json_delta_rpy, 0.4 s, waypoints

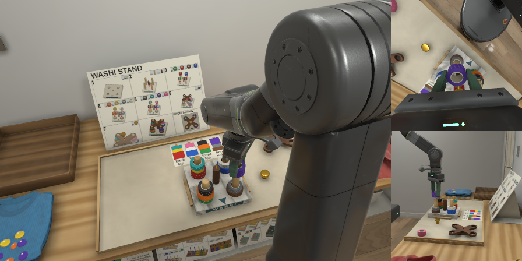R 456 -39 154, 0 0 -100, -71 71 0, 45. Base. Camera 19 176 741, 72 -16 -68, -25 -97 -3

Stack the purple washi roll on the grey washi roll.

{"arm": {"position": {"x": 0.0, "y": 0.0, "z": -25.0}, "rotation": {"roll": -0.3, "pitch": 0.0, "yaw": 0.0}, "grip": 0.36}, "base": {"forward": -0.1, "left": -0.3, "turn_left": 0.0}}
